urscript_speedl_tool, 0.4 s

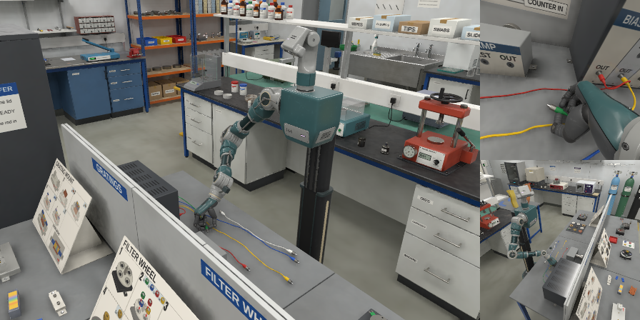R -134 950 1310, 14 91 -40, -94 -1 -35, 6, tips 18 31 106, 18 61 108, 7 44 74, -10 40 66, -21 39 59. Base. Camera 946, 0 42 91, 100 -1 0

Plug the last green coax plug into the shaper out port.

speedl(in_tool([0.000, 0.001, 0.001, 0.00, 0.00, 0.00]), a=5)
rq_move(252)
set_thumb([-0.001, -0.002, 0.000])
set_index([0.000, -0.007, 0.000])
set_middle([0.000, 0.000, 0.000])
set_ring([0.000, 0.000, 0.000])
set_little([0.000, 0.000, 0.000])
set_base([0.000, 0.000, 0.000])
